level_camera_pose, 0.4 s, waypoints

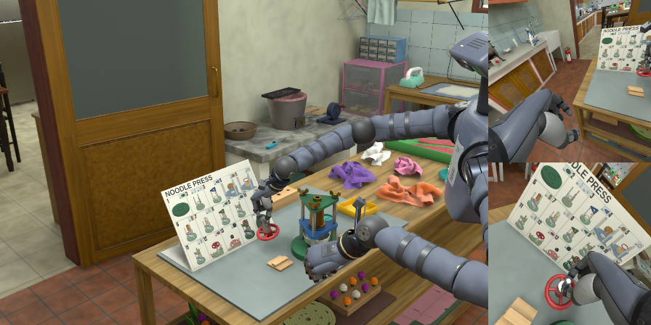R 40 840 1571, 9 99 -8, -76 12 64, 1, tips 15 35 125, 16 57 126, 7 45 62, -10 43 56, -22 42 51. L 168 743 1106, 4 91 42, 100 0 -9, 15, tips 15 -26 124, 15 -68 125, 7 -43 74, -10 -40 66, -22 -39 59. Base. Camera 978, -1 37 93, 100 3 0
R510710643509599492424512564001t500500500i500500500m500500500r500500500l500500500 L542686526504591542600500491015t500500500i500500500m500500500r500500500l500500500 B500500500

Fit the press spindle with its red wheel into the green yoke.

R513697657507599492425511566000t501512496i501489496l501499501
